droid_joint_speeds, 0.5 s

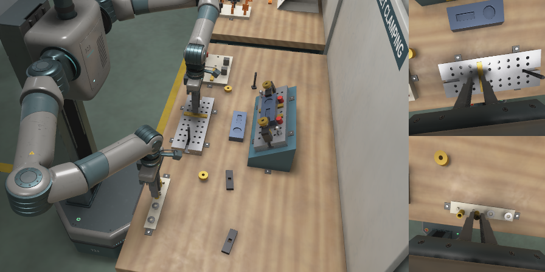R joints 91 73 -102 130 -97 81 -123, 437 -381 896, 0 0 -100, -1 -100 0, 17. L joints 97 23 -104 117 -90 77 -87, 496 45 917, 1 0 -100, 0 -100 0, 25. Torso joints 700. Base. Camera 720 -1078 1936, -11 68 -72, 98 17 1

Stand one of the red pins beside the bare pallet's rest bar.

[0.09, 0.00, 0.08, 0.03, 0.12, 0.11, 0.01, 1.00, 0.08, 0.51, -0.07, 0.26, -0.02, 0.01, -0.26, 0.70, -0.003, 0.000, 0.000, 0.000]
